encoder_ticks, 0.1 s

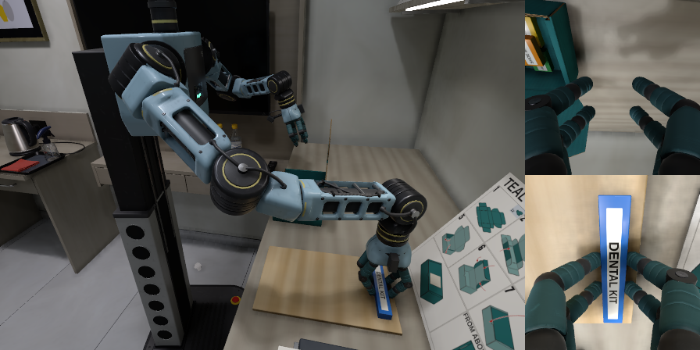R joints 46 35 -47 57 54 -81 22, 551 -337 874, 0 0 -100, 98 -18 0, 21, tips 18 -17 131, 19 20 131, -19 20 131, -19 -18 131. L joints 14 57 -28 132 44 -86 -48, 426 231 1011, 37 -5 -93, 14 99 0, 40, tips 19 28 131, 19 -28 131, -19 -28 131, -19 28 131. Torso joints 822. Base. Camera 311 -790 1389, -3 89 -46, 100 2 -2
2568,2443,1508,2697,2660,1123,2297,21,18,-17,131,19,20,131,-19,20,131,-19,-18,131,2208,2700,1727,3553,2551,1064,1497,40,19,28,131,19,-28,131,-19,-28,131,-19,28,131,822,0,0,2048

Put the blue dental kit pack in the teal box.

2568,2443,1508,2697,2660,1123,2297,5,18,-6,127,19,3,124,-19,2,124,-19,-3,125,2208,2701,1727,3553,2552,1065,1497,40,19,27,131,19,-28,131,-19,-28,131,-19,28,131,822,0,0,2048
